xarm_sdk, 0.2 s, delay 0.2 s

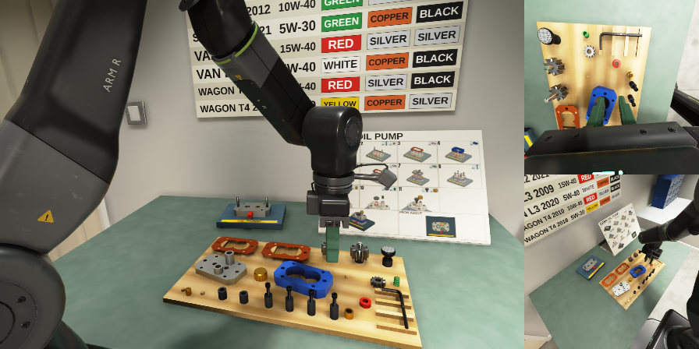R 415 -298 112, 0 1 -100, -100 -7 0, 25. Base. Camera -94 -308 410, 93 25 -28, 24 -97 -5
arm.set_servo_cartesian([415.3, -298.2, 111.5, -179.8, 0.3, -86.1])
arm.set_gripper_position(190)
base.move(0.0, 0.0, 0.0)

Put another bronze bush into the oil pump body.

arm.set_servo_cartesian([367.9, -330.3, 55.9, -180.1, 0.1, -86.1])
base.move(0.1, 0.0, 0.0)
